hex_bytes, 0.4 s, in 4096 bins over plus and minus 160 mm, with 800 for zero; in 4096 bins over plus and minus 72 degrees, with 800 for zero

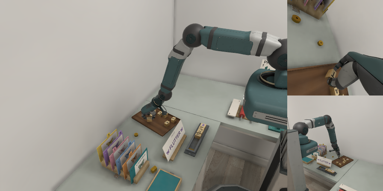R -13 797 972, 10 95 28, -99 7 11, 13, tips 15 27 124, 15 68 125, 7 43 68. Camera 847, -3 54 84, 100 6 0

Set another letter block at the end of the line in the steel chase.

87D73F6EE9116D842FFFF8008008008008008008018017D5
